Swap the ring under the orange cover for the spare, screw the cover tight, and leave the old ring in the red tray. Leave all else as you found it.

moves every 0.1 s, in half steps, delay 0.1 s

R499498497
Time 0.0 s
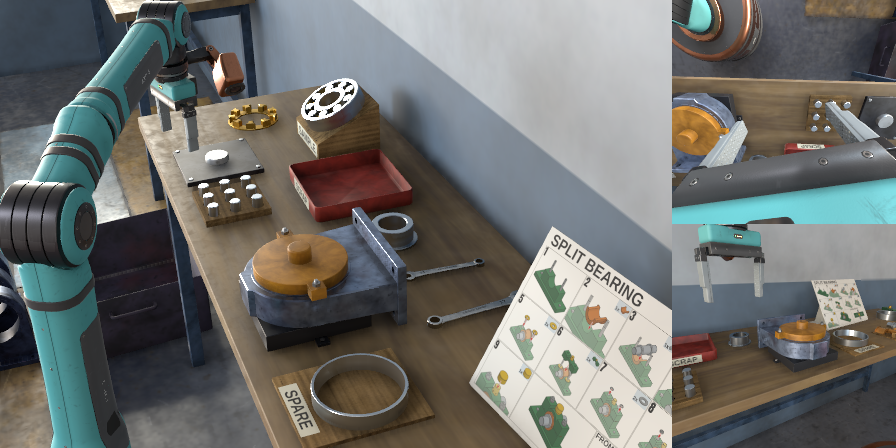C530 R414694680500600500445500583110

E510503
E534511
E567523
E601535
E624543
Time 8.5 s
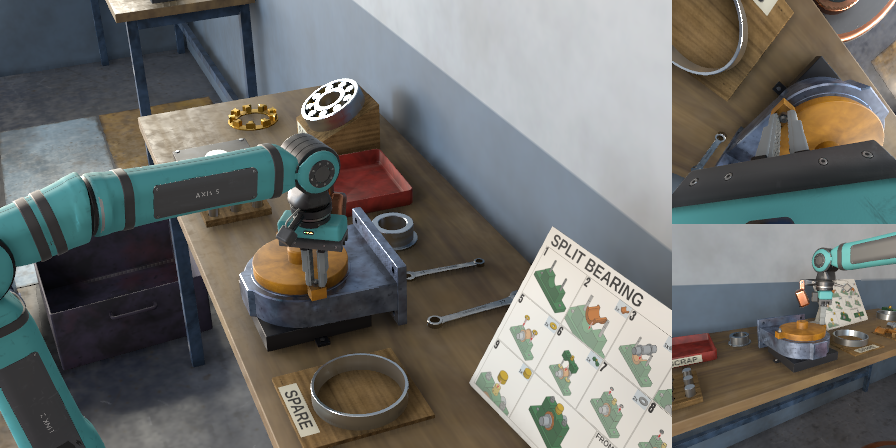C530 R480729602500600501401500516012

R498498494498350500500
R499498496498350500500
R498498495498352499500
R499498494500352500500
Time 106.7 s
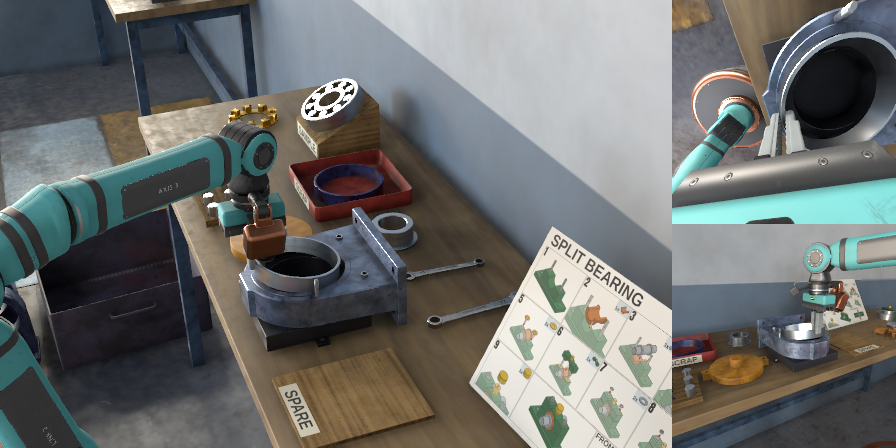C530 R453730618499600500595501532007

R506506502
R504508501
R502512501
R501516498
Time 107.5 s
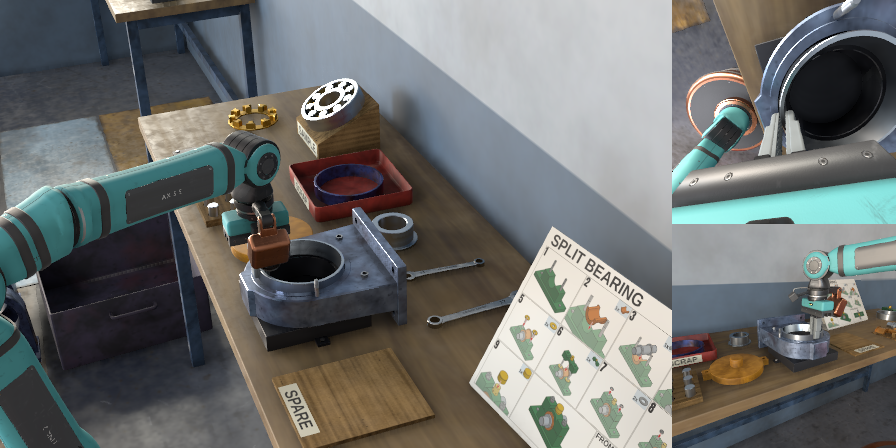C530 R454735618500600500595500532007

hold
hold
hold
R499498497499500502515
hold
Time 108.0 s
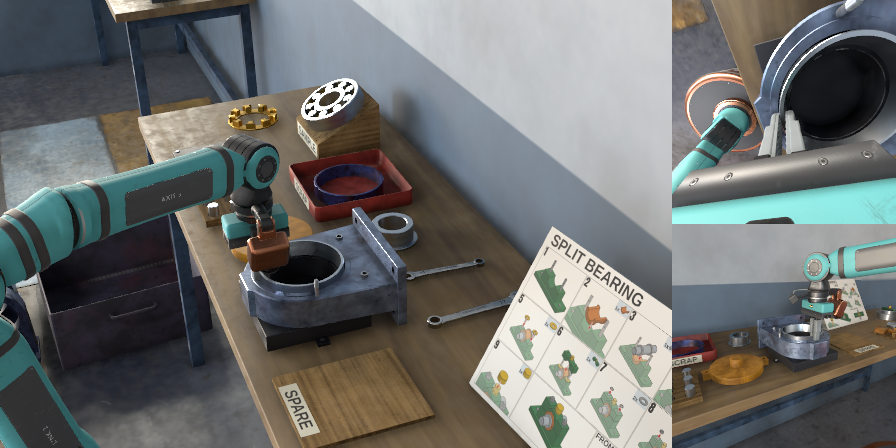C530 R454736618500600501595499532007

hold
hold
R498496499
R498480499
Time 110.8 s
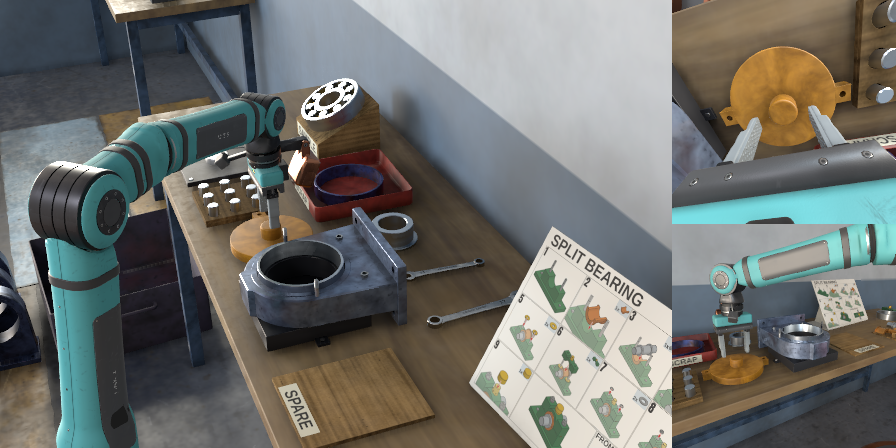C530 R454744686500600500468500595066

R501530496
R501546496
R499548496
R499534497
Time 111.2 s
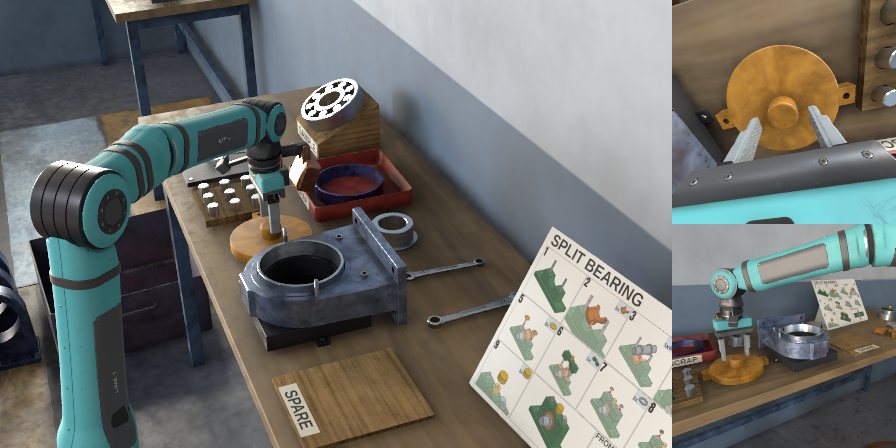C530 R454748686500600500468500595066

R499518497
hold
hold
hold
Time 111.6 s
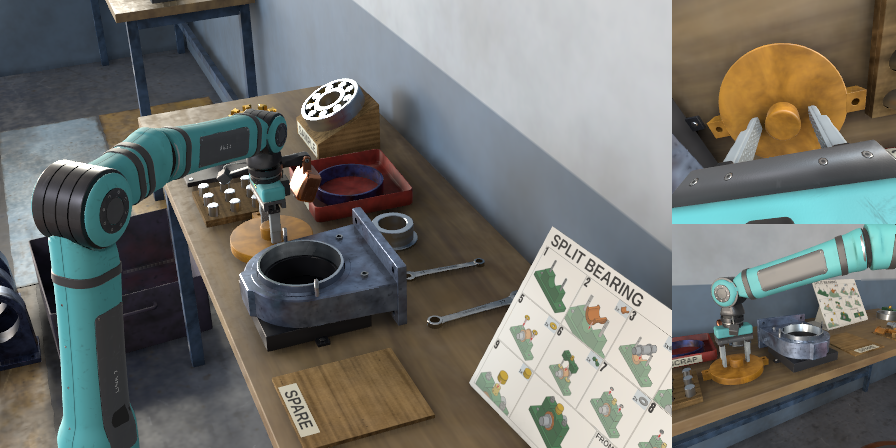C530 R454753686500600500468500595066

R499496497500500500460
R499496497500500500460
R499496497500500500460
R499496497500500500490
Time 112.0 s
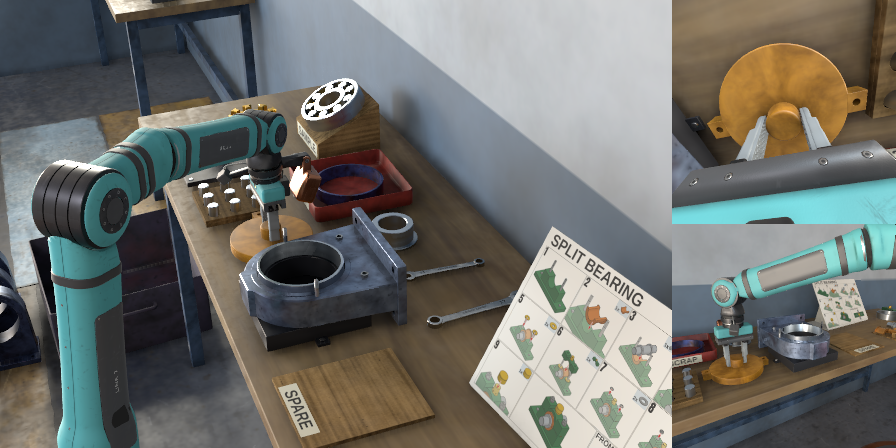C530 R454753686500600500468500595043

R499492497500500500490
R501482498500500500490
R501470498
R501454498
R499428497
R499402497
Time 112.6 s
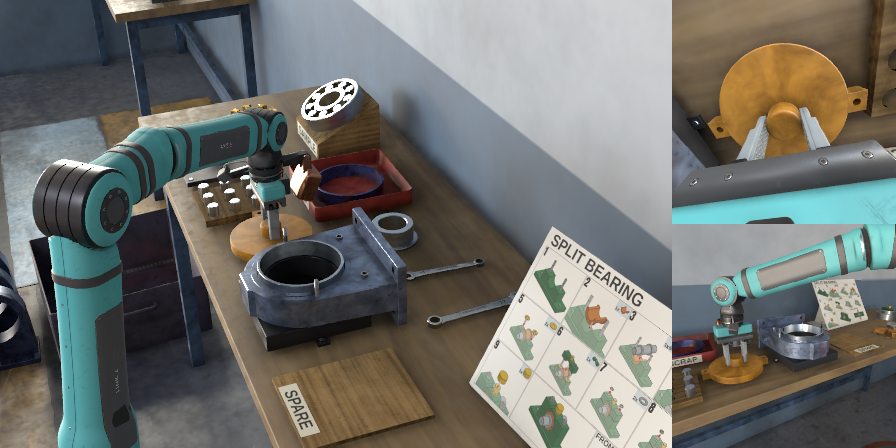C530 R454751686500600499468501595043

R499372497
R499362497
R501358498
R501364496
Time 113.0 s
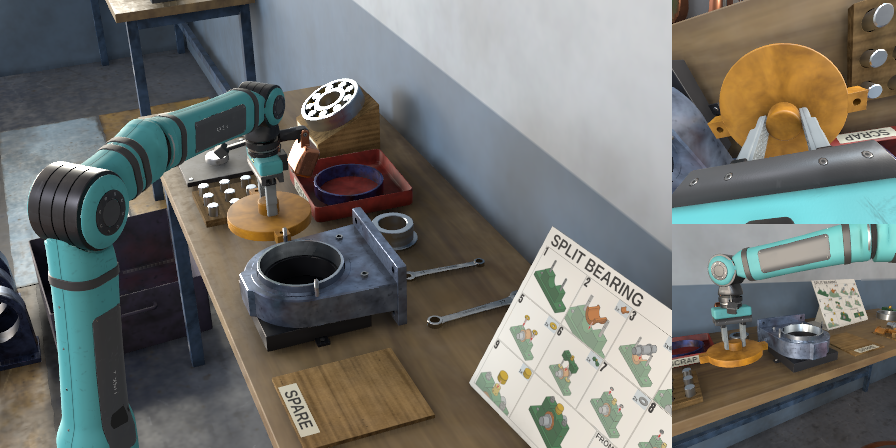C530 R454735686500600499468501595043

R508378477
R516398442
R527426403
R535454374
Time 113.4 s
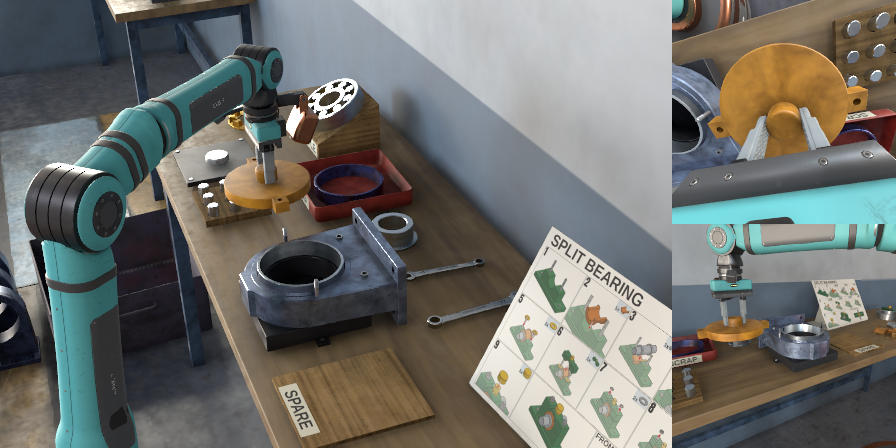C530 R455717683500600499468501595043

R540474359
R542484354
R543488352
R543488350
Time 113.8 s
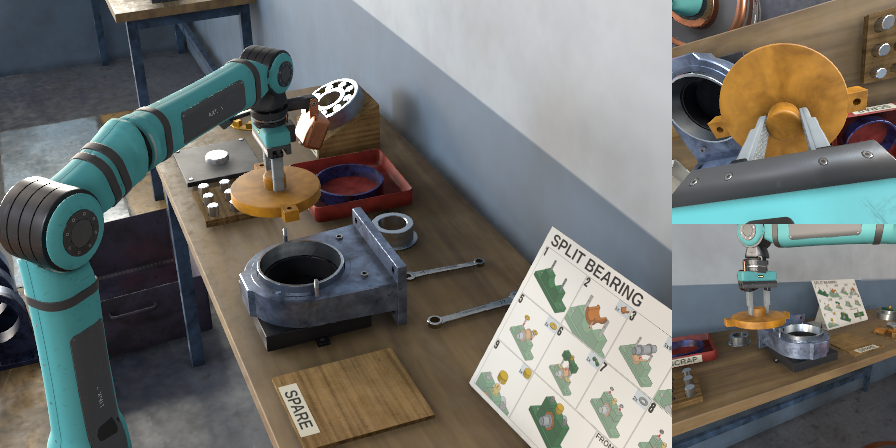C530 R462713659500600500467500595043

R543488352
R541488356
R536492373
R528500400
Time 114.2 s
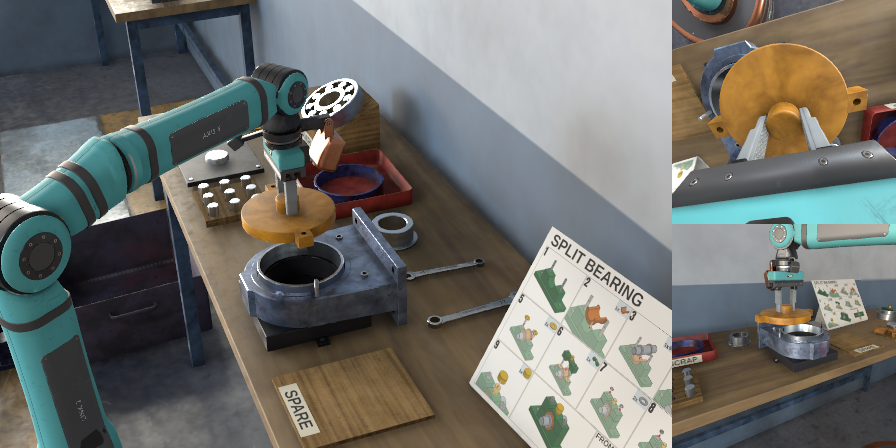C530 R469713636500600500467500595043

R518512430
R511520462
R505520480
hold
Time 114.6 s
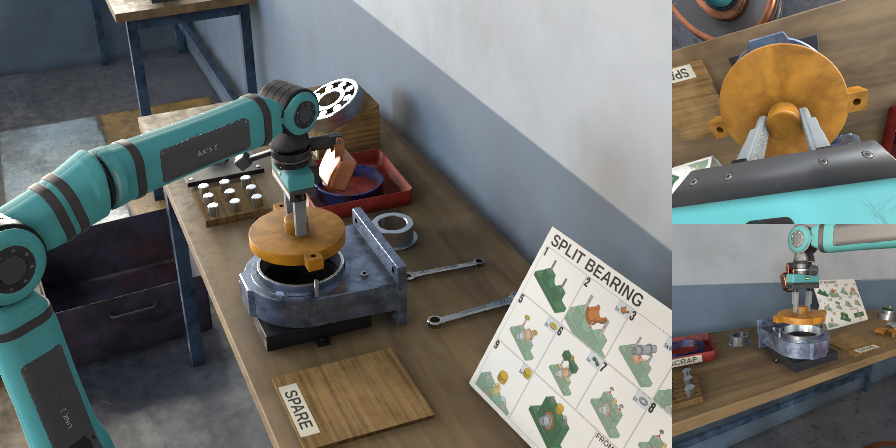C530 R472716625500600500468500595043

hold
R499490497
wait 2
R498494499
R498498499
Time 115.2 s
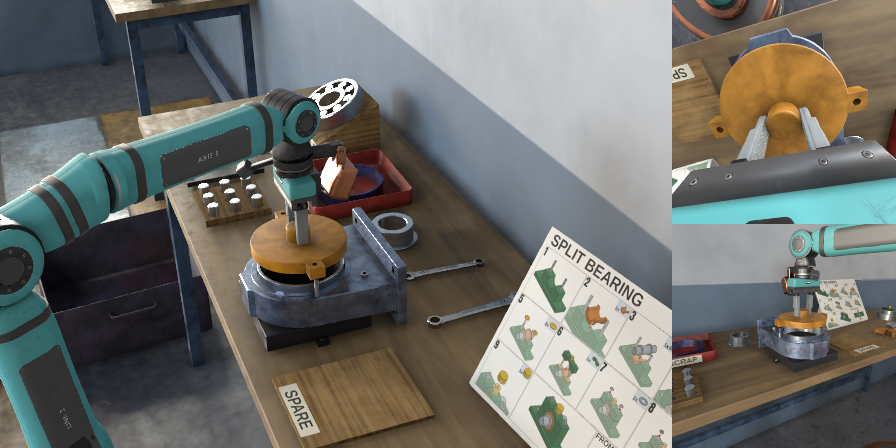C530 R472718624500600500468500595043

R498502499
R499502497
R499502497
R499504497
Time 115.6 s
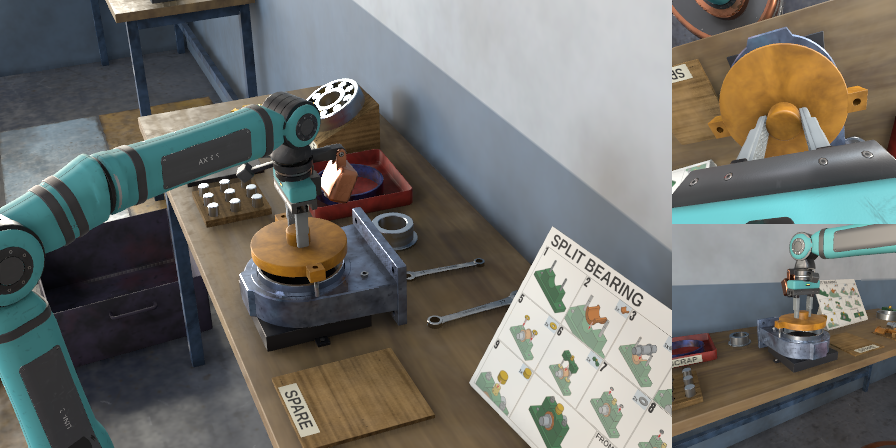C530 R472720624500600500468500595043

R499510497
R499516497
R498522499
R498522499
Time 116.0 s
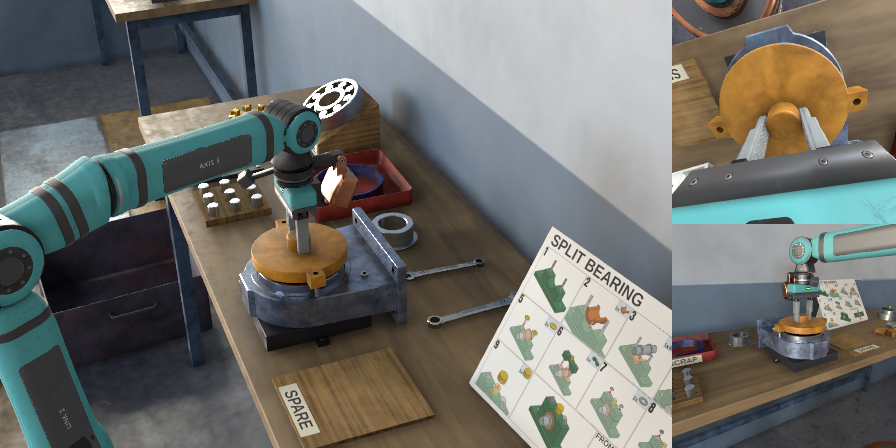C530 R472724624500600500468500595043

R498518499
R499514497
hold
hold
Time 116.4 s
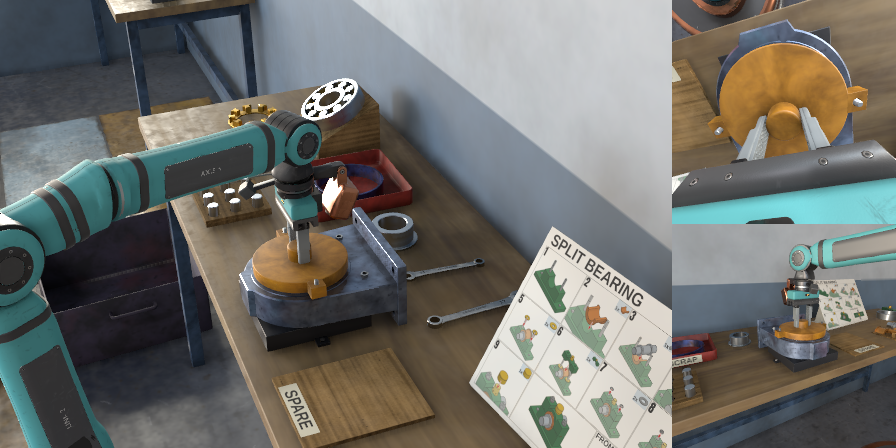C530 R472729624500600500468500595043

hold
R499502497500500500523
hold
hold
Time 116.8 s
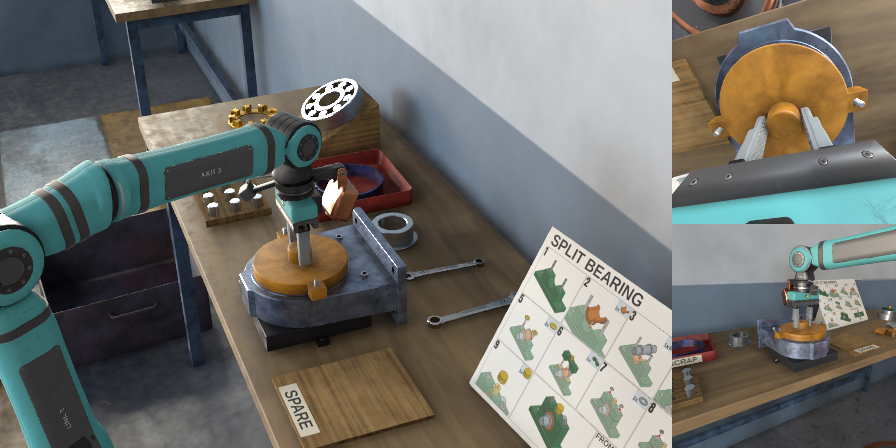C530 R472729624500600500468500595066

R498502499
R498498499
R498478499
R505458498500494500500
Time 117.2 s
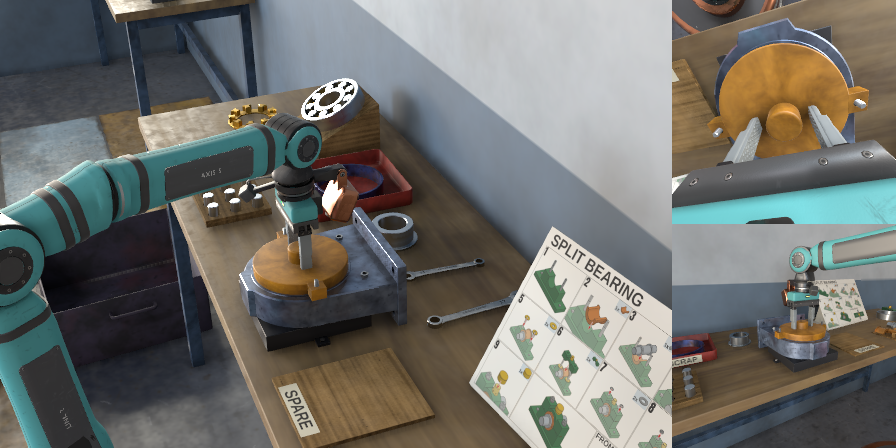C530 R472730624500600500468500595066

R534448488500464500500
R569452478502428501500
R598470470500400500500
R611484466500386500500
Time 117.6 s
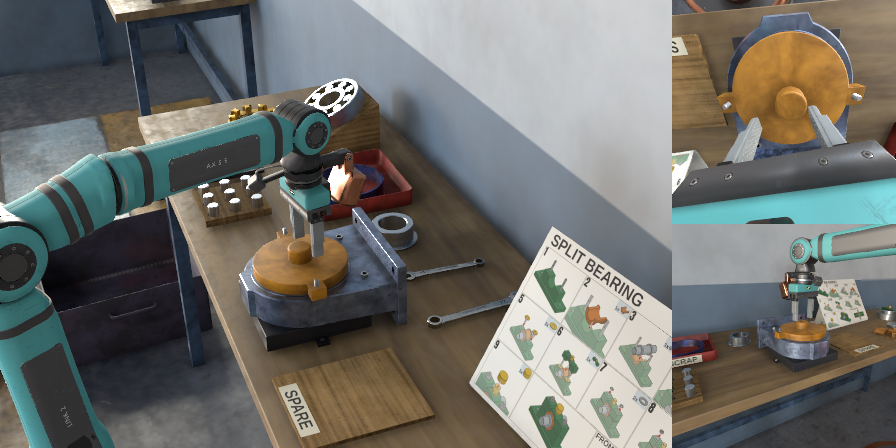C530 R479722622500600500447500585066

R611502465500384500460
R605520464500390500500
R584542471500410500500
R553564481499442498500
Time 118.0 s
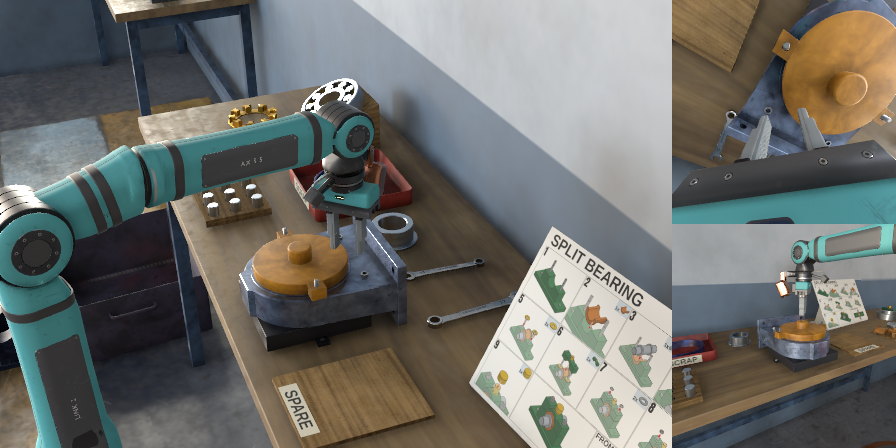C530 R497723617499600500407499537028

R524568490
R507558496
R500538498
hold
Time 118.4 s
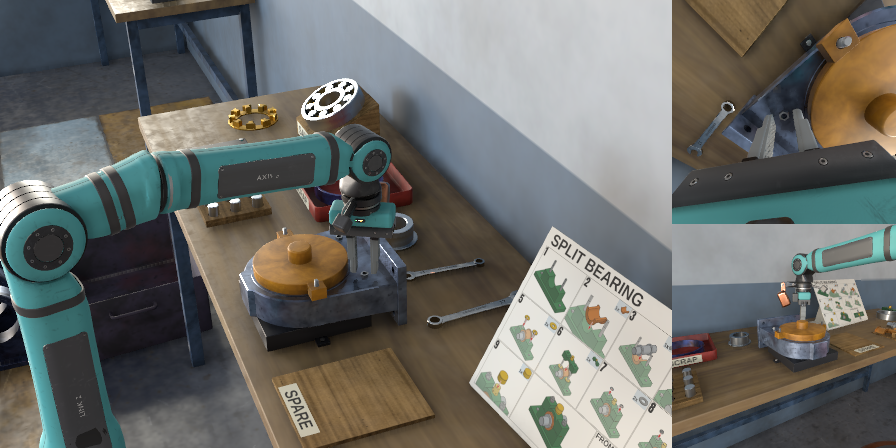C530 R502734615500600500402500520026

hold
hold
hold
R498498500500500500474
hold
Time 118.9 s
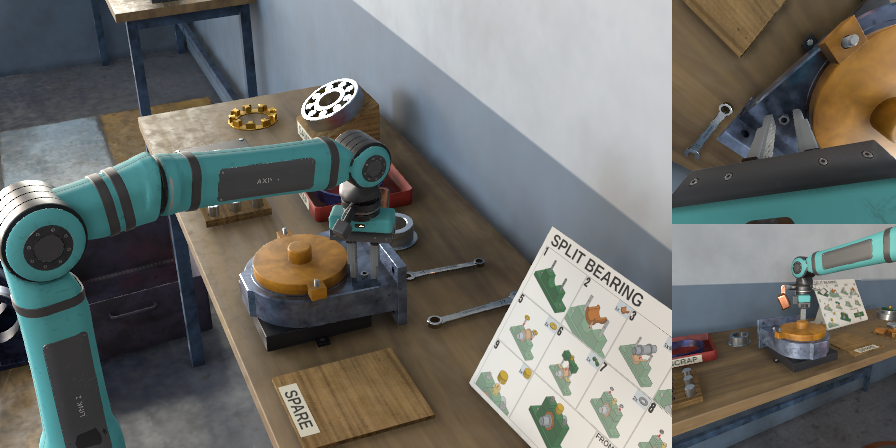C530 R502735615500600500402500520026

hold
hold
R500488498502486500500
R500470498502454500500
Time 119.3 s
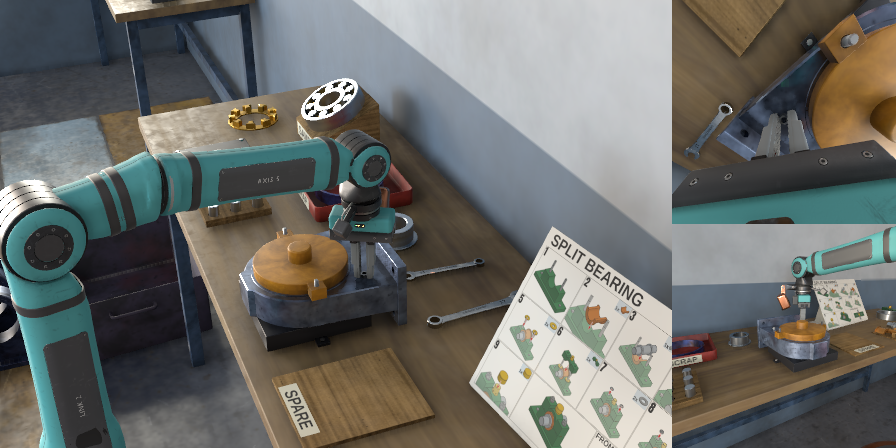C530 R502735616500600500402500520012

R497450496500420500500
R491436495500388500500
R480440488500368500500
R461458476500358500500
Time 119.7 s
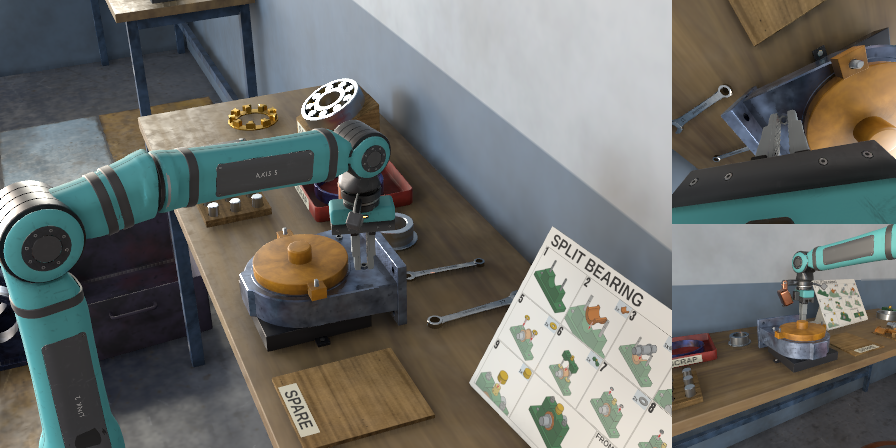C530 R501729615500600500401500484012

R444478462500356500500
R431490455500354500500
R428494451499354501500
R426498450498354501500
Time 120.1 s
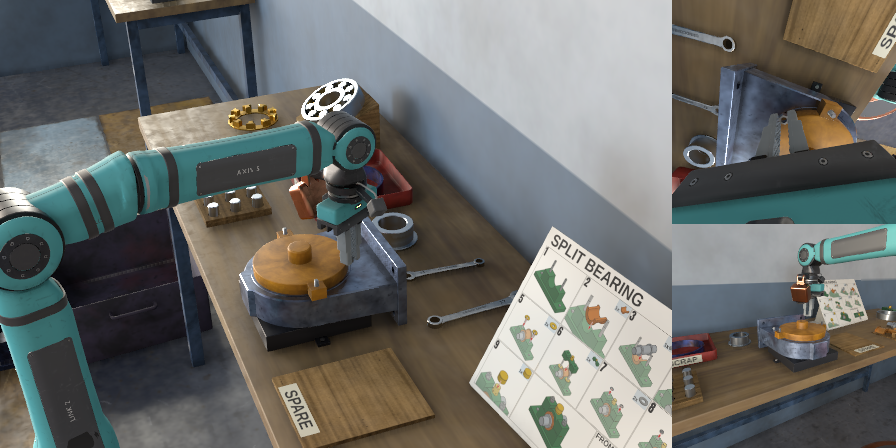C530 R494724610500600501443501418012

R433500455498366501500
R443506462500392500500
R462508474500426500500
R478508487500460500500
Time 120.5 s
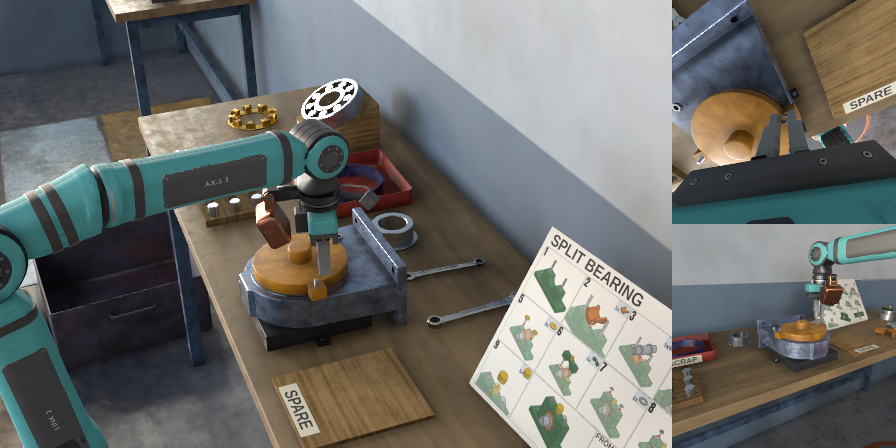C530 R483724603500600500515500401012

hold
hold
hold
hold
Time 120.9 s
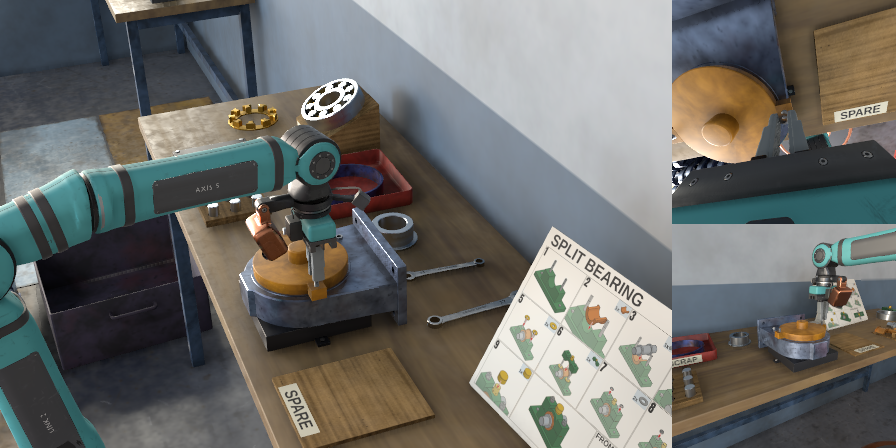C530 R481726602500600500532500405012

R499500497
R499502497
R499506497
R498510499
R498514499
R498514499
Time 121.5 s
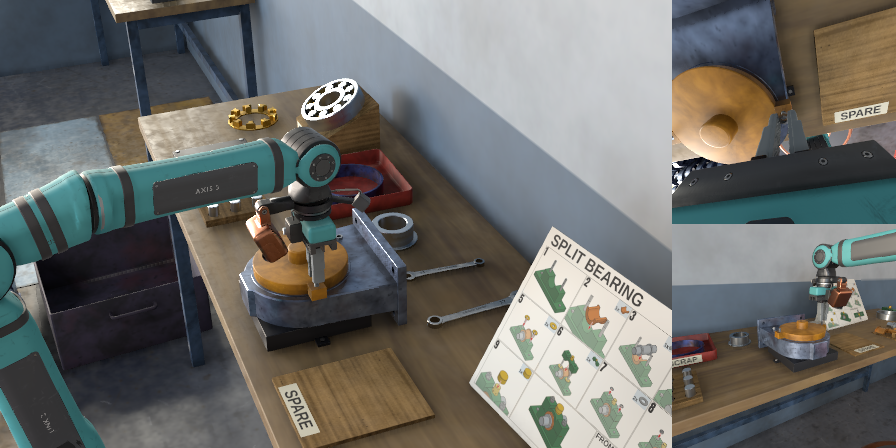C530 R481727601500600500532500405012

R498512499
hold
hold
R499502497500546500500
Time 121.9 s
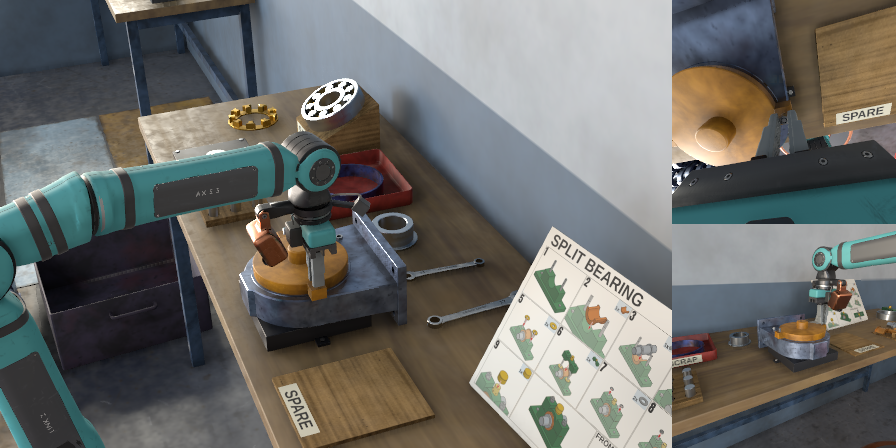C530 R480728601500600500532500405012

R499502497500592500500
R499502498500630500500
R498502498500644500500
R498502500500648500500
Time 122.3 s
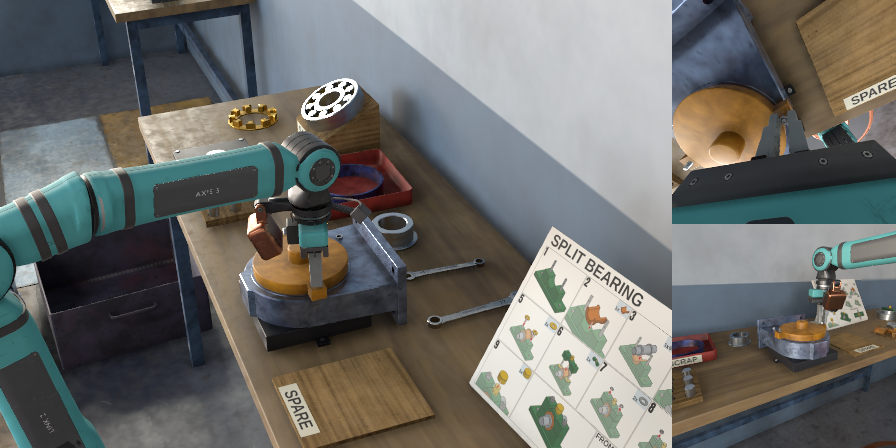C530 R480729601500600500485500401012

R500502500500648500500
R500502500500648500500
R500502500500650500500
R500502500500650500500
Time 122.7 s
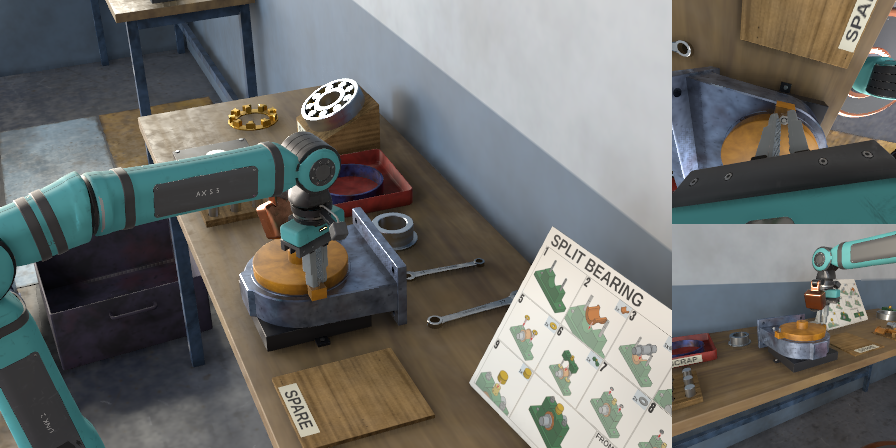C530 R480729601500600500423500436012

R500502500500650500500
R500502500501650498500
R500502500500650498500
R500502500500650498500
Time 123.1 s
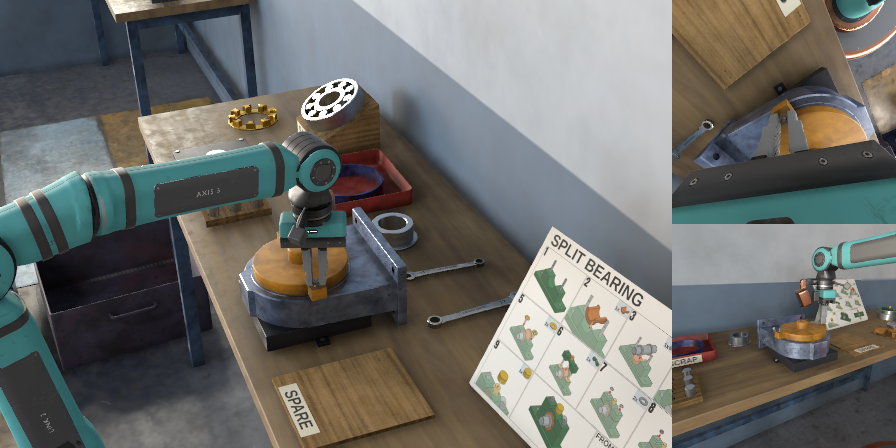C530 R480729601499600500401499514012

R500502500499648498500
R500502500499648498500
R500502500499648499500
R500502500498650499500
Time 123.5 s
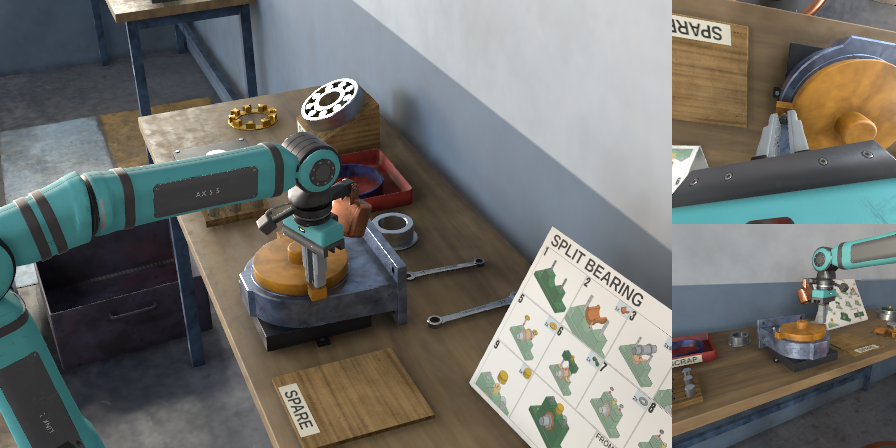C530 R480729601499600500443499582012

R501502498498650499500
R502502498498650500500
R502502498500650498500
R502502500500650498500
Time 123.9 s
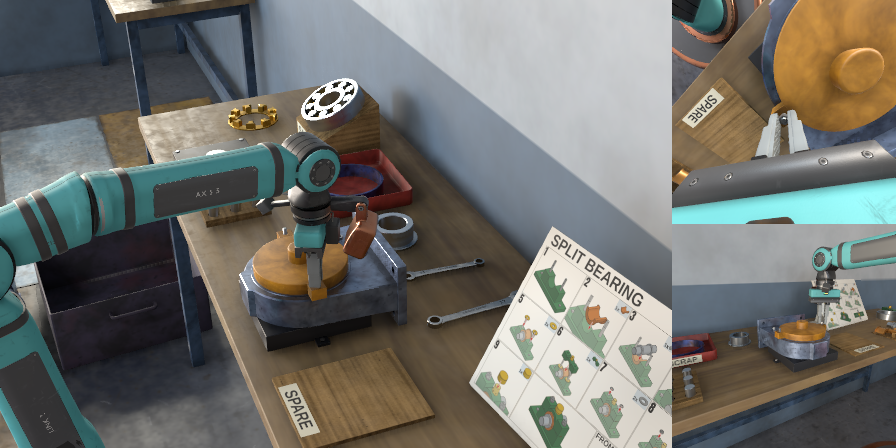C530 R480729601499600500533500595012

R502502499499650498500
R502502499497650500500
R501502498498650499500
R501502498500646500500
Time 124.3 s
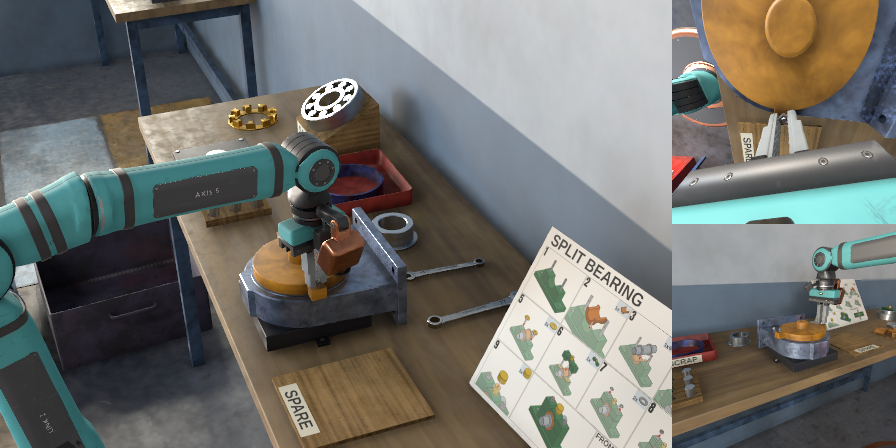C530 R480729602500600500587500549012

R501502498500612500500
R500502498500566500500
hold
hold
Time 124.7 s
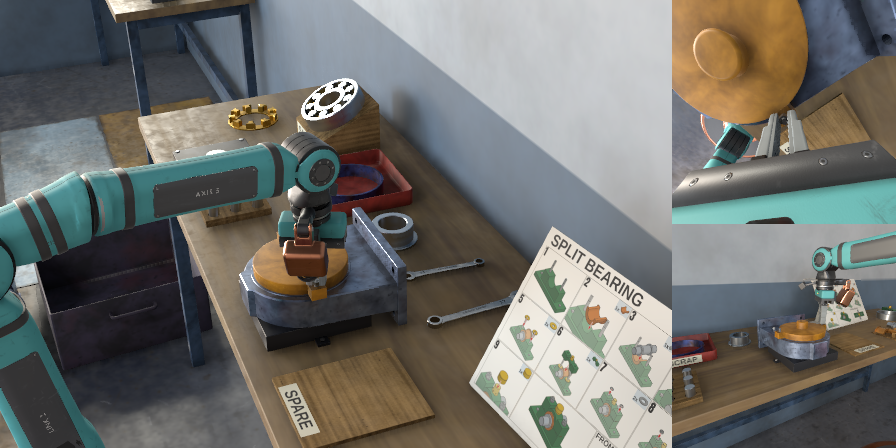C530 R480729602500600500599500484012

hold
hold
R500502498500502500510
R500502498500502500509
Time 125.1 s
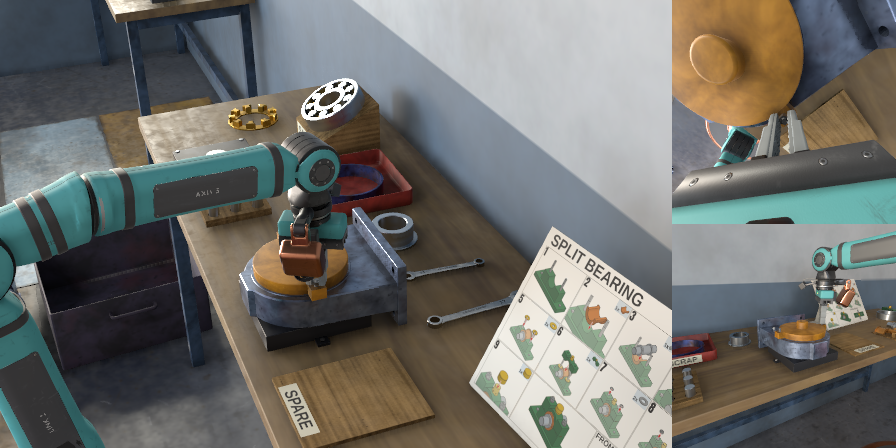C530 R480729602500600500598500481012

hold
hold
R498496498500482500500
R498496498500440500500
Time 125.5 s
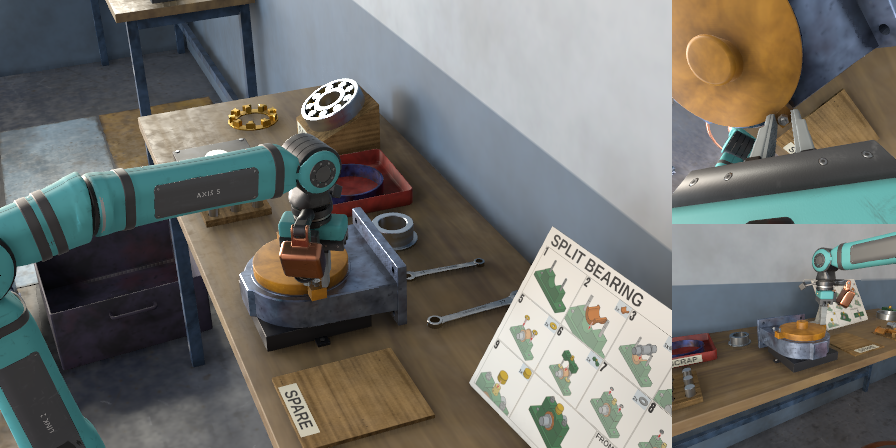C530 R480729601500600500598500480021

R500494498500396500500
R500494498500368500500
R498496500500356500500
R498496500500354500500
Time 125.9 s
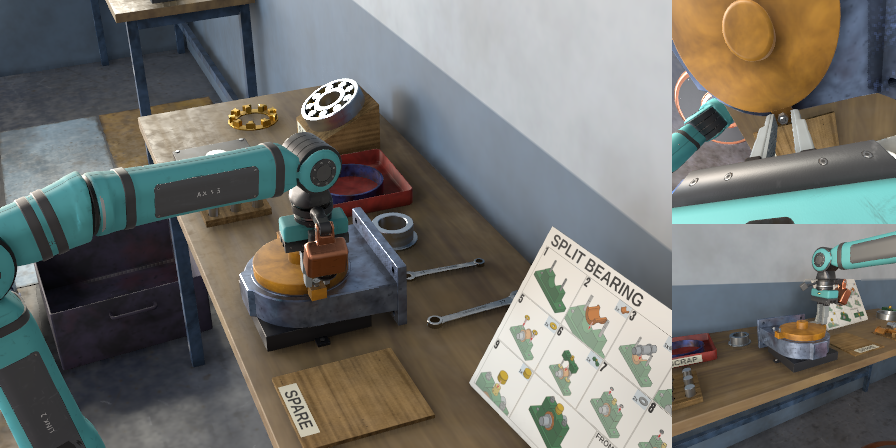C530 R481729601500600500590500544021

R498498499501352498500
R498498499501352498500
R499498498502352499500
R497498499500352500500
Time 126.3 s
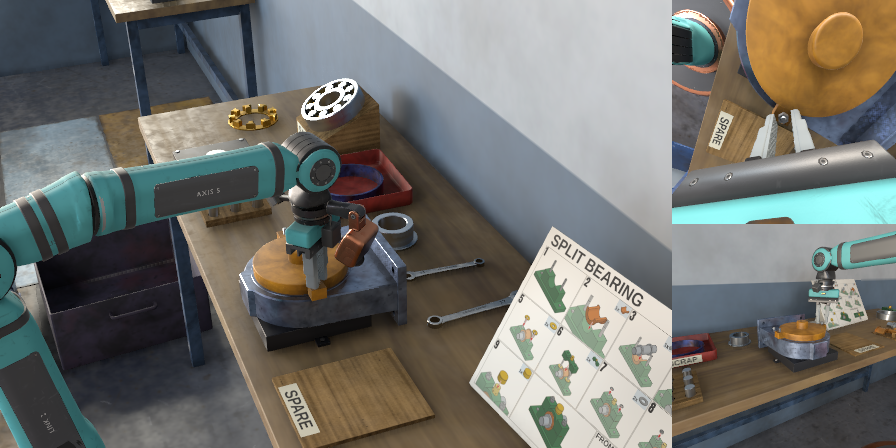C530 R481729601500600500538500592021

R498498499500352500500
R498498500500352500500
R498498500502352500500
R498498499502352501500
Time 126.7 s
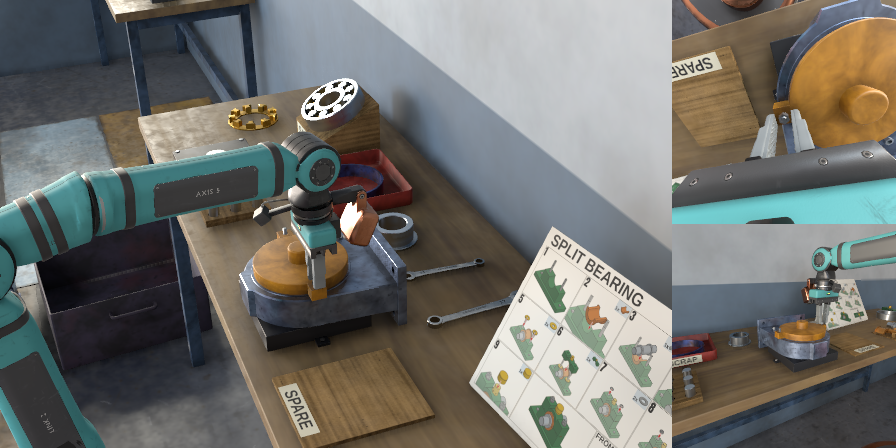C530 R480729601500600500458500591021

R498498499500352500500
R499498499500352500500
R499498498500352500500
R499498498500352500500
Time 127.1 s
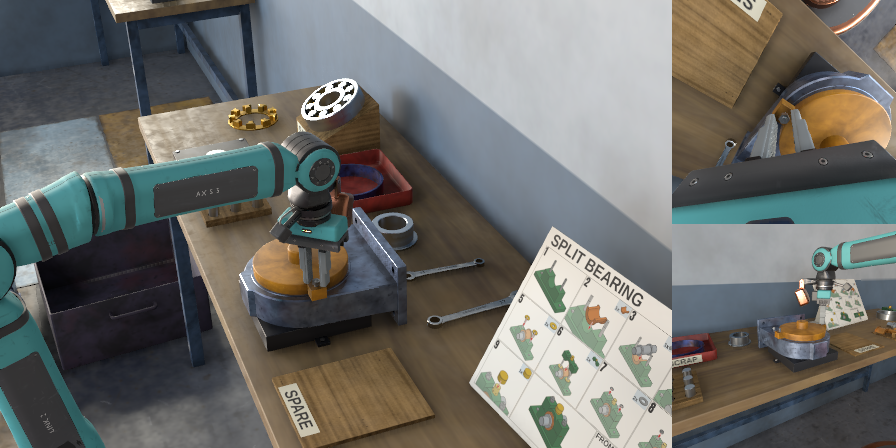C530 R480729601500600500402500520021

R500498498500352500500
R498498498500352500500
R498498500500352500500
R498498499500352500500
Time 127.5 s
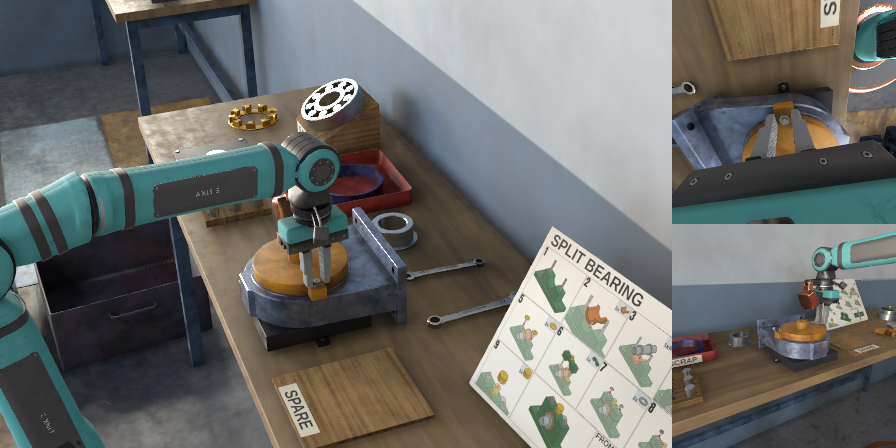C530 R480729601500600500414500449021

R498498499500352500500
R499498499500352500500
R499498498500352500500
R498498501500362500479
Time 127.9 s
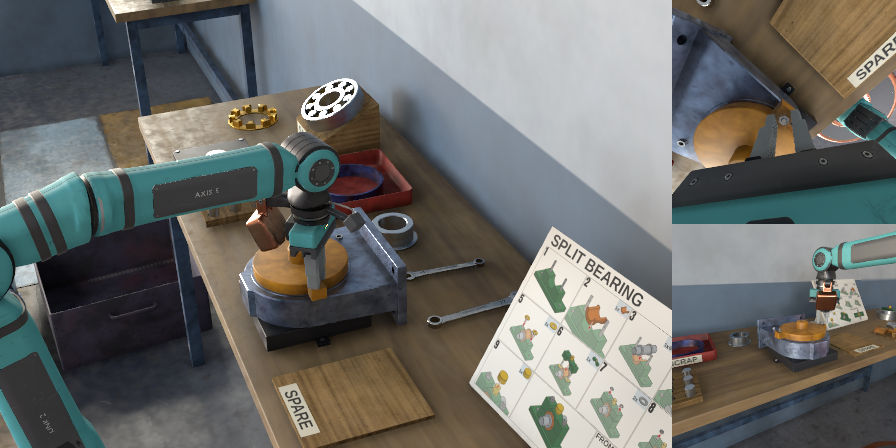C530 R480729601500600500479500402021

R498498500500402500500
hold
hold
R499498497500506500500
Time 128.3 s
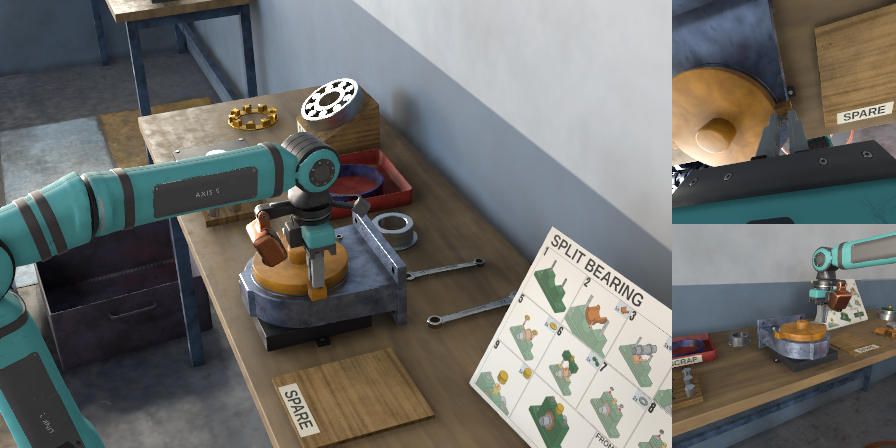C530 R480729601500600501532501405012

R499498497500550500500
R499498497500594500500
R499498498500628500500
R498498500500642500500
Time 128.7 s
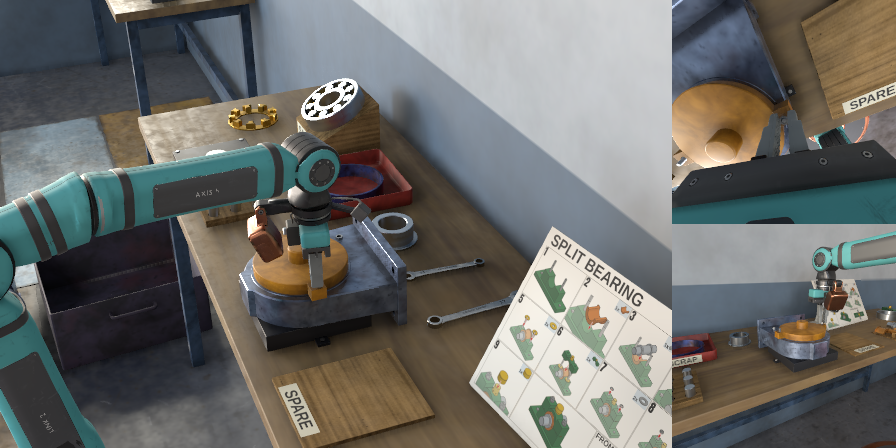C530 R480729601500600500502500400012

R498498500500646500500
R498498501500648500500
R500498500500648500500
R500498500500648500500
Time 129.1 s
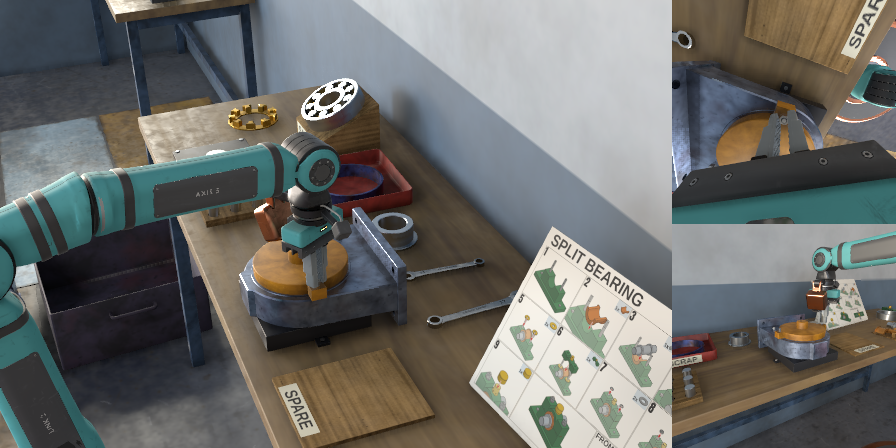C530 R480729601500600500428500430012

R500498500500648500500
R500498500501648498500
R500498500500648498500
R500498500500648498500
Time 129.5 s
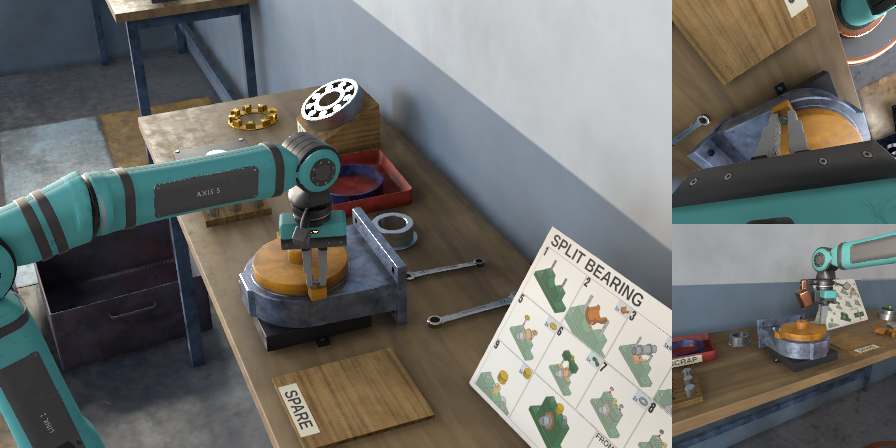C530 R480729601499600500400499506012

R500498500500648498500
R500498500499648498500
R500498500501648497500
R500498500500648497500
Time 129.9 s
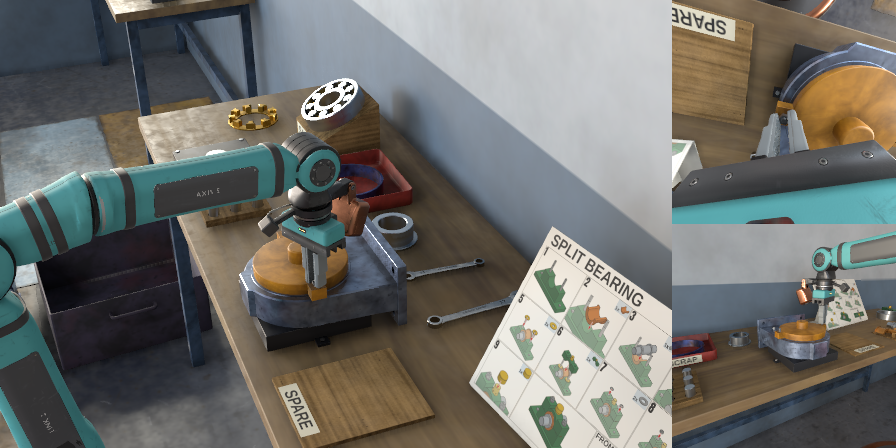C530 R480729601499600500437500578012

R500498500499648497500
R502498501500648500500
R502498500500648500500
R502498500500648500500
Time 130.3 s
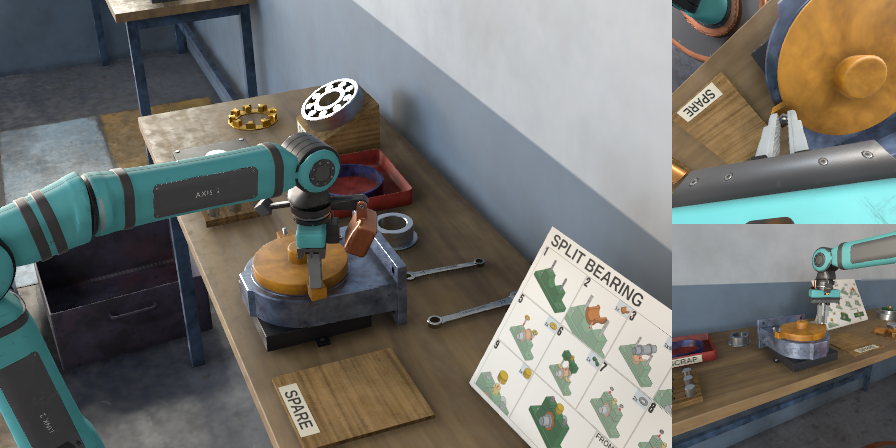C530 R480729601499600500515500599012

R502498499499648498500
R502498499499648498500
R502498499499648498500
R501498498498648499500
